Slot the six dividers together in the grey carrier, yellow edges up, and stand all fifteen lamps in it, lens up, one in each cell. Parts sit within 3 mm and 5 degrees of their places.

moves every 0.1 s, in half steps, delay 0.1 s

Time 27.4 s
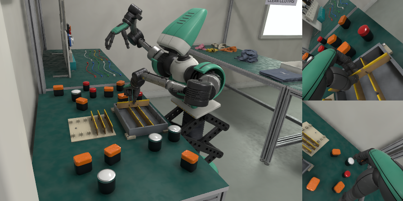C523 R457561580500600499411500455096t515488623i521606624m504606625r487607622l472604602e475557664 L482627543494600503539505408000t516460624i524447625m506447625r490457556l478458551e549577458

hold
hold
L500514500500500498500
L500530500501500496500
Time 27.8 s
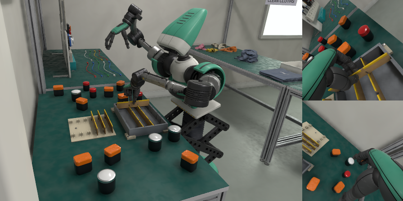C523 R457561579500600499411500455096t515488623i521606624m504606625r487607622l472604602e475557664 L482628543494600504539506408000t516460624i524447625m506447625r490457556l478458551e550578458

L500536500
L500530500t501493498i499504499m500504499
L500520500t500498499i499501499m500501499
L502512500t500501500i500499500m500499500
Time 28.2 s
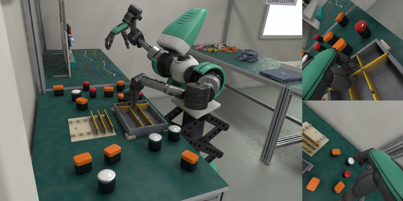C523 R457561579500600499411500455096t515488623i521606624m504606625r487607622l472604602e475557664 L482634543496600504539506408000t516461624i524447625m506446625r490457556l478458551e549580458

Lt500501500
L500500500t500502500i500498500m500498500
L500490500t500502500i500497500m500497500
L500478500t500503500i500497500m500497500
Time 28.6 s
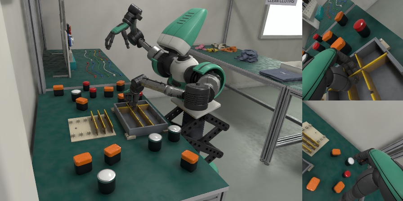C523 R457561579500600499411500455096t515488623i521606624m504606625r487607622l472604602e475557664 L482634543496600504539506408003t515463624i524445625m506445625r490457556l478458551e549581458

L500462500i500496500m500496500r500501502l500501501
L500450500t500502500r500501504l501503503e501476504
L497442497500498500500t500502500l501502506
L490440491500492500500i500499501r500501506l501501504
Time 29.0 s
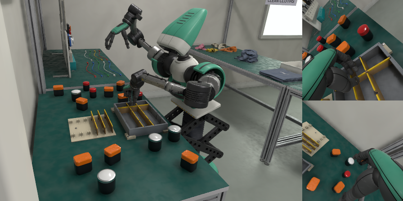C523 R457561579500600499411500455096t515488623i521606624m504606625r487607622l472604602e475557664 L482627543496600504539506408010t515465624i524441625m506440625r490458559l478460553e549578458

L468456470499468498500i500499501l500500502
L445476448499446498500r500501504l500500502
L432492432499432498500m500499501r500501503e514466503
L431498430499430498500r500500502
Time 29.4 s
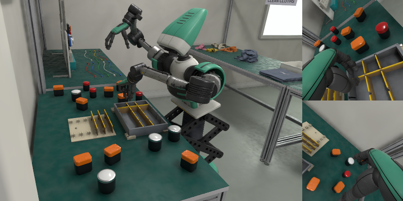C523 R457561579500600499411500455096t515488623i521606624m504606625r487607622l472604602e475557664 L472619534496600503566504425012t515467624i524440626m506440625r490460565l478460557e552572458

L430498432498428500500l501500502
L430500434498428500500r500500501
L428500431498428500500
L428500431499430498500l500501501e472470524
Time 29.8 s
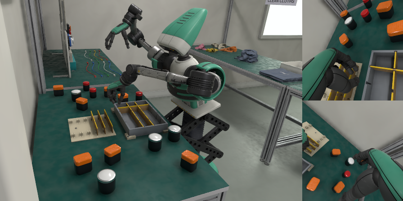C523 R457561579500600499411500455096t515488623i521606624m504606625r487607622l472604602e476557664 L460619522497600501591503459012t515467624i524440626m506439626r490460566l479460559e551568459

L428500431499430498500
L428500431499428498500
L430502432499428498500
L434506435498432500500
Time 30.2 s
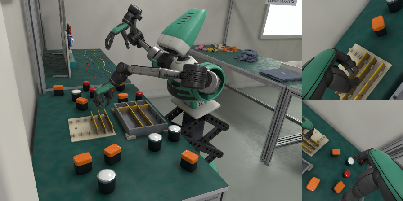C523 R457561579500600499411500455096t515488623i521606624m504606625r487607622l472604602e475558664 L446619508499600500600501507012t515467624i524440626m506439626r490460566l478461560e545563464

L452526453498450500500
L472542473498470500500e468504521
L488536489e483504510
hold
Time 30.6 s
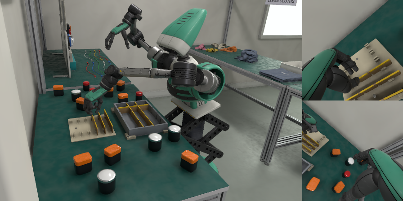C523 R457561579500600499411500455096t515488623i521606624m504606625r487607622l472604602e475558664 L437624499500600500593500537012t515467624i524440626m506439626r490460566l478461560e536563470

hold
hold
L500502500
hold
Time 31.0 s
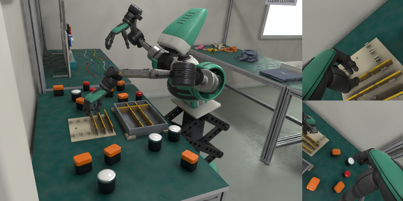C523 R457561580500600499411500455096t515488623i521606624m504606625r487607622l472604602e476557664 L437625499500600500593500537012t515467624i524440626m506439626r490460566l478461560e536563470

L502502500
L502516500
L500532500
L500540500
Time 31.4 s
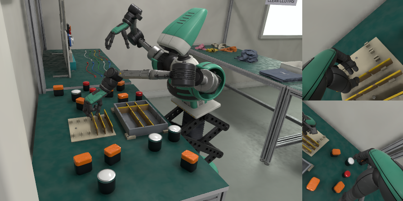C523 R457561580500600499411500455096t515488623i521606624m504606625r487607622l472604602e476557664 L437628499500600499593500537012t515467624i524440626m506439626r490460566l478461560e535565470

L500534502t500499501i500504500m500504500
L500522502t500496501i500506500m500506500
L501512502t500496500i500506499m500506499
L502506500t500494500i500507500m500506500
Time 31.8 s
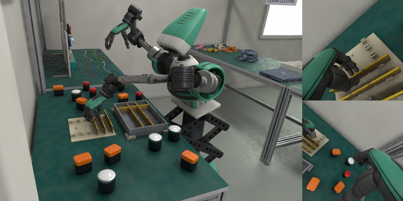C523 R457561579500600499411500455096t515488623i521606624m504606625r487607622l472604602e476557664 L437634500500600499593500537004t515464625i524445626m506444626r490460566l478461560e534567470

Lt500494500i500505500m500505500
Lt500497500
Lt500495498i499503498m500501498r500500499
Lt501491496i498504498m500503497r500500497l501499498
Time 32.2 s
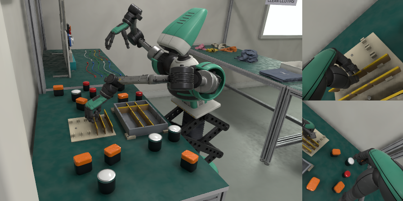C523 R457561579500600499411500455096t515488623i521606624m504606625r487607622l472604602e476557664 L437634500500600499593500537000t515462625i524447626m506447626r490460566l478461560e534567469

L500498500t501487495i498505497m499504497
L500488500t501489496r500500497l501499497
L500478500t501489496i499507497m499506497r500500497
L500462500l501500498
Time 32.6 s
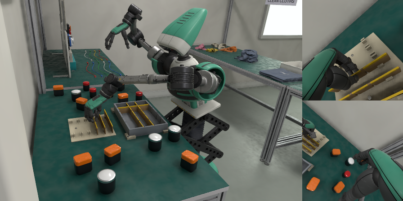C523 R457561579500600499411500455096t515488623i521606624m504606625r487607622l472604602e475557664 L437633499500600500593500537000t515461624i524447625m506447625r490460563l479460557e534567469

Re500502500 L500450500r500500497l500500498e507476504
L500442500
L502442500i498506498r500499497l500500498
L507440504500506500500
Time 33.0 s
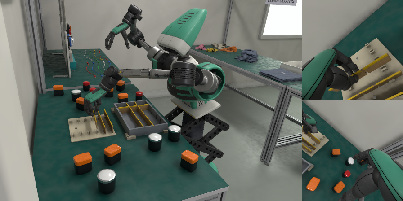C523 R457561579500600499411500455096t515488623i521606624m504606625r487607622l472604602e475557664 L437623500500600499593500537000t515461624i525448625m506447625r490460560l479460555e536563470

L518442511500516500500m500505498r500499497l500499498
L541462526500536500500
L564484540500556500500e554504464
L577496547500568500500r500499499l500499498e561512459
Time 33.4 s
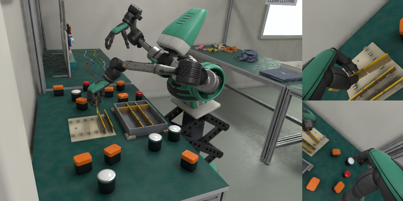C523 R457561580500600499411500455096t515488623i521606624m504606625r487607622l472604602e476557664 L442614503500600499598501521000t515461624i524448625m506447625r490459557l478459552e540561468

L578498550502572500500e561518461
L578500550502572499500
L578502552500572498500r499499499
L578500552500572498500
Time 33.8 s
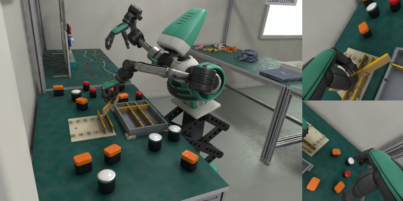C523 R457561579500600499411500455096t515488623i521606624m504606625r487607622l472604602e475557664 L458614513499600499596501473000t515461624i524448625m506447625r490458556l478458551e552564460

L580500550502572499500
L580500550502572499500e523526483
L578500550502572500500e515518489
L578504550500572500500
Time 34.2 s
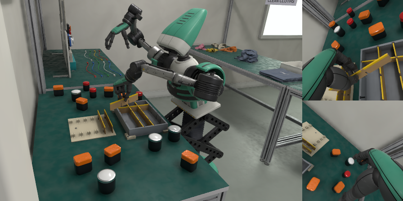C523 R457561579500600499411500454096t515488623i521606624m504606625r487607622l472604602e476557664 L474614523499600499572501430000t515461624i524448625m506447625r489457556l478458551e558570456

L575512547500566498500
L554530534500548498500
L528546519502526499500
L509538506
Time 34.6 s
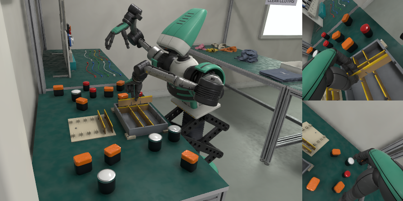C523 R457561580500600499411500455096t515488623i521606624m504606625r487607622l472604602e475557664 L486617531498600499539500408000t515461624i524448625m506447625r489457556l478458551e559574455

L501518502
L500502500
hold
hold
hold
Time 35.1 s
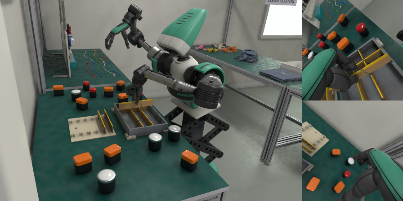C523 R457561579500600499411500455096t515488623i521606624m504606625r487607622l472604602e475557664 L487621531499600500538501407000t515461624i524448625m506447625r489457556l478458551e558577455

L502504500503498505500
L501510502506494508500
L502512500507494506500
L500510500
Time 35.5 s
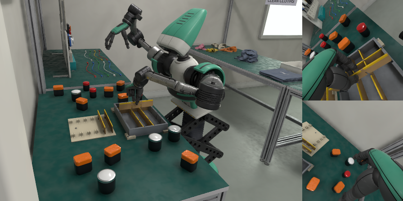C523 R457561579500600499411500455096t515488623i521606624m504606625r487607622l472604602e475557664 L487622532495600503540505408000t515461624i524448625m506447625r489457556l478458551e560578454

L500512500
L500514500
L500514500
L502514500t502489496i498507497m499506497
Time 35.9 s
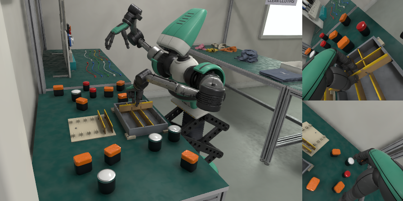C523 R457561580500600499411500455096t515488623i521606624m504606625r487607622l472604602e475557664 L486625531495600504540506409000t515461624i524448625m506447625r489457556l478458551e561580454

L502510500
Le502494500
hold
hold
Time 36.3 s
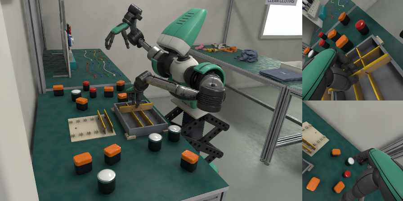C523 R457561579500600499411500454096t515488623i521606624m504606625r487607622l472604602e475557664 L487627531495600504540506409000t515461624i524448625m506447625r489457556l478458551e561580453

hold
L500514500500500502500
L500530500498500501500
L502536500
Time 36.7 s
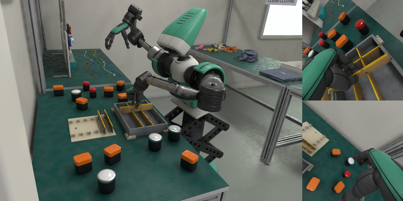C523 R457561579500600499411500455096t515488623i521606624m504606625r487607622l472604602e476557664 L487628532494600504540506409000t515461624i524448625m506447625r489457556l478458551e561579454

L501530502t502491497i499505498m500504498
L500520500t501497499i500502499m500501499
L500512500t500501500i500499500m500499500
Lt500501500i500499500m500499500
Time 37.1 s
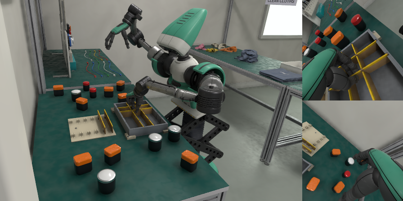C523 R457561579500600499411500455096t515488623i521606624m504606625r487607622l472604602e476557664 L487634532495600503540505409000t515462624i525448625m506447625r489457556l478458551e561582453

Lt500502500i500498500m500498500
L502490500t500502500i500497500m500497500
L502478500t500505500i500494500m500494500r500501501l500501501
L500462500t500503500i499494500r501503503
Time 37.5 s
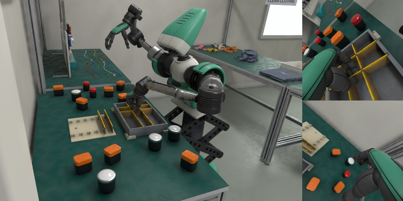C523 R457561579500600499411500455096t515488623i521606624m504606625r487607622l472604602e476557664 L487633532494600503540505409005t515464624i524445625m506444625r489457556l478458551e561582453

L500450500r500502506l500501504
L496442499500498500500e504476501
L491440494500490500500m501499500r500500503l501501506e505468503
L476456482500468500500r500500502
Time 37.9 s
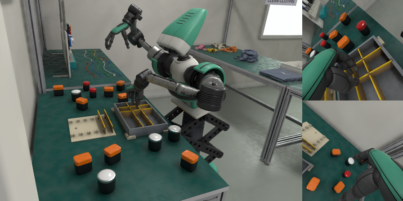C523 R457561579500600499411500455096t515488623i521606624m504606625r487607622l472604602e476557664 L486622531494600503543505410012t515467624i524440625m506440625r490460562l478460555e561577454

L460476470499446498500r500500502l501501504
L450492461499434498500r500500502
L446498460499430498500r500500502
L448500461499430498500r500500502
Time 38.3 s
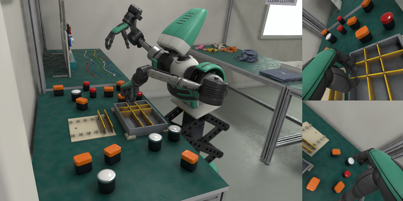C523 R457561579500600499411500455096t515488623i521606624m504606625r487607622l472604602e476557664 L477619524495600500576504435013t515467624i524440625m507439625r490460564l479461559e562573455

L447500463500430498500r500500502e483470512
L447500463500430498500e476470515
L448500461499430498500e467470519
L448502461499430498500e460474521
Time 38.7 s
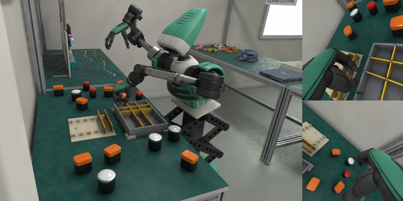C523 R457561580500600500411500455096t515488623i521606624m504606625r487607622l472604602e475558664 L467619516498600499597502477013t515467624i524440625m507439625r490460566l479461559e558567457

L446498460500430500500e457470527
L448502461500430498500
L450506461500434498500
L462524470498450500500
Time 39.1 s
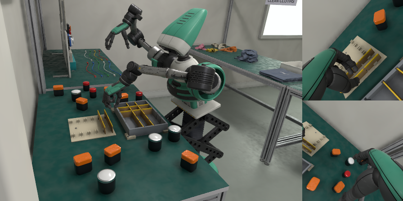C523 R457561580500600499411500455096t515488623i521606624m504606625r487607622l472604602e476557664 L456619508500600500597500525013t515467624i524440625m507439625r490460566l479461559e548563462

L479542483498470500500
L493536494
hold
hold
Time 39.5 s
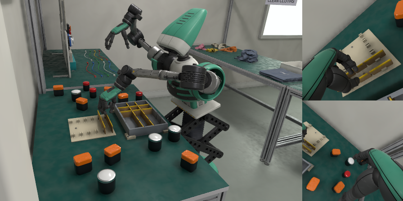C523 R457561579500600499411500455096t515488623i521606624m504606625r487607622l472604602e475557664 L453625506500600499593500537013t515467624i524440625m507439625r490460566l479461559e544564464

L502498500500500500500
hold
L500510500
L500526500
L500538500
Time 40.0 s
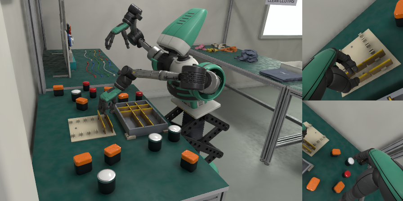C523 R457561579500600499411500455096t515488623i521606624m504606625r487607622l472604602e476557664 L453626506500600500593500538013t515467624i524440625m507439625r490460566l479461559e544564464

L502538500e492512500
L500530500t500495500i500504500m500505500e496504501
L501518502
L500510500i500505500m500505500
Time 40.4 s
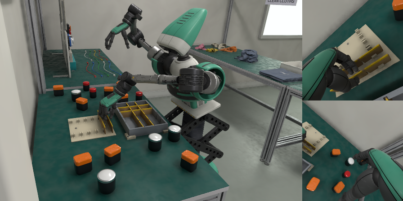C523 R457561579500600499411500454096t515488623i521606624m504606625r487607622l472604602e476557664 L453633506500600499593500537009t515465624i524441625m507441625r490460566l479461559e543567464

Lt500496500i500505500m500505500
L500500500t500496500i500505500m500505500
Lt500496500i500505500m500505500
Lt500496498i500501499m499501499
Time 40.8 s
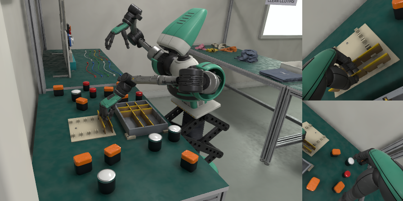C523 R457561579500600499411500455096t515488623i521606624m504606625r487607622l472604602e476557664 L453634506500600499593500538001t515462625i524446626m507446626r490460566l479461559e542567464

Lt501491496i499502498m499502497r500500498l500500498
L500494500t501487495i498504498m499504497r500500497l501500497
L500486500t501489496
L500470500t501491497i499505498r500500497l501499497
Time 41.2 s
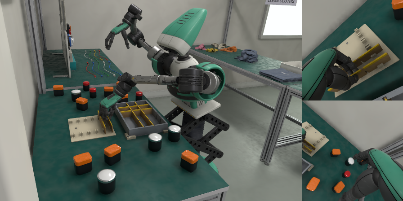C523 R457561579500600499411500455096t515488623i521606624m504606625r487607622l472604602e476557664 L453633506500600500593500537000t515460624i523446626m506446625r490460563l479461557e543567464

L500456500r500500497
L500444500l500500498
L500442500r500500497l500500498
L504440501500504500500e514478501
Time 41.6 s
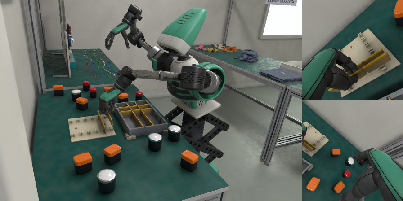C523 R457561579500600499411500455096t515488623i521606624m504606625r487607622l472604602e476557664 L453624506500600500593500537000t515460624i524446625m506446625r490460561l479460554e544564464

L510440502500510500500r500499497l500499498e518478500
L523450506500526500500e536490486
L543474510500548500500e554508472
L557490512500564500500m500505497r500499499l500499499
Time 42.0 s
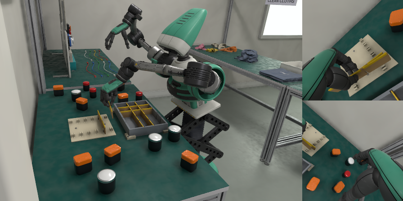C523 R457561580500600499411500455096t515488623i521606624m504606625r487607622l472604602e475557664 L456614507500600499597500526000t515460624i524446625m506446625r490459558l478459552e548561463

L564498516502570500500
L564502516502570500500
L562500515500570500500r500499499
L562500515500572498500
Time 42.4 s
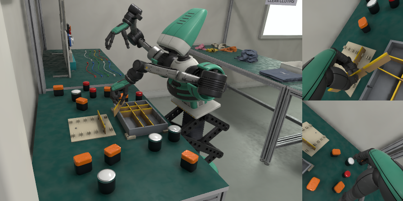C523 R457561579500600499411500454096t515488623i521606624m504606625r487607622l472604602e476557664 L469614510499600499598501479000t515460624i524446625m507446625r490459557l478459551e561567456

L562500515500572498500e543526486
L562500517502572499500
L562500517502570499500
L564504516500570498500
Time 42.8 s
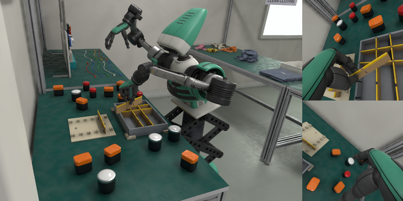C523 R457561579500600499411500454096t515488623i521606624m504606625r487607622l472604602e476557664 L481613513498600499576501435000t515460624i524446625m507446625r490458556l478459551e570572453

L562506515500572498500
L552518513500560498500
L533540508502536499500e502512499
L516546504500516498500e502508499
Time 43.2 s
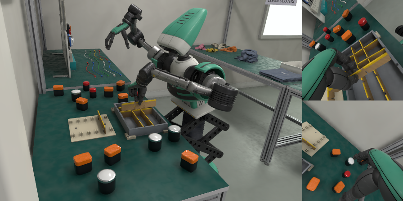C523 R457561579500600499411500455096t515488623i521606624m504606625r487607622l472604602e476557664 L492616516498600499541500409000t515460624i524446625m507446625r490458556l478459551e572577452

L504528501e500508498
Le496508499
hold
L502500500
